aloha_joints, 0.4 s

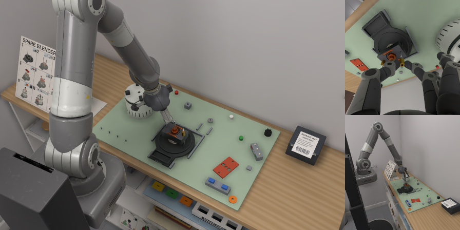R joints -14 26 -15 132 -7 11 -48, 516 -38 158, 23 -13 -96, 64 77 5, 8, tips 0 -18 176, 30 96 175, 0 14 179, -30 96 176. Torso joints 935. Base. Camera -338 -505 1197, 61 31 -73, 43 -90 -2
[-0.238, 0.462, -0.268, 2.297, -0.117, 0.189, -0.840, 0.06, 0.000, -0.018, 0.176, 0.030, 0.096, 0.175, 0.000, 0.014, 0.179, -0.030, 0.096, 0.176, 0.935, 0.000, 0.000, 0.000]

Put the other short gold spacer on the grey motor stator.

[-0.232, 0.465, -0.266, 2.304, -0.112, 0.166, -0.837, 0.00, 0.000, -0.013, 0.174, 0.030, 0.096, 0.175, 0.000, 0.004, 0.175, -0.030, 0.096, 0.176, 0.935, 0.000, 0.000, 0.000]
